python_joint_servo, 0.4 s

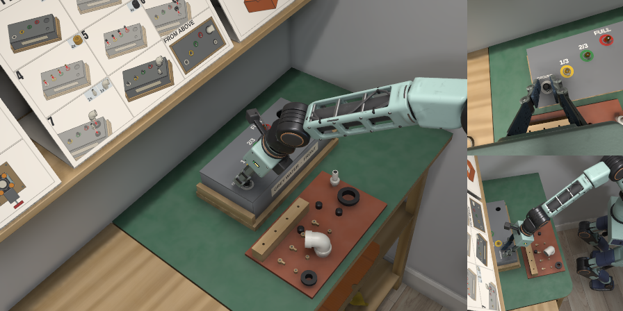R joints -28 29 7 90 -19 31 26, 613 337 927, 50 19 -85, 35 -94 0, 26. Torso joints 228. Base. Camera -160 704 1871, 64 -28 -71, -49 -87 -10
arm.servo_j([-0.484, 0.507, 0.119, 1.565, -0.333, 0.546, 0.451])
arm.gripper.move(0.026)
torso.move(0.228)
base.move(0.000, 0.000, 0.000)

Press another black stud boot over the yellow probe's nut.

arm.servo_j([-0.465, 0.486, 0.138, 1.563, -0.321, 0.566, 0.416])
